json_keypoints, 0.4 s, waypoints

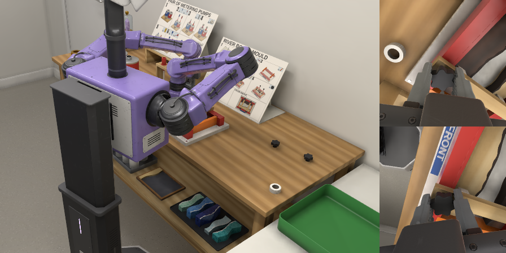R 367 -4 93, 0 0 -100, 94 33 0, 34. L 577 93 93, 0 0 -100, -96 -27 0, 34. Base. Camera -836 -976 958, 69 52 -51, 62 -79 4
{"right": {"points": [367.4, -4.4, 213.2, 341.9, -13.0, 93.3, 392.6, 4.7, 93.2]}, "left": {"points": [576.9, 92.9, 212.8, 551.2, 85.5, 92.8, 602.9, 99.7, 92.8]}, "base": [0.0, 0.0, 0.000]}

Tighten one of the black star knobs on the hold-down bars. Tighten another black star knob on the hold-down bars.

{"right": {"points": [367.2, -4.5, 213.0, 360.3, 2.9, 93.0, 374.5, -11.2, 93.0]}, "left": {"points": [577.7, 95.0, 212.6, 570.9, 102.3, 92.6, 584.0, 87.2, 92.6]}}
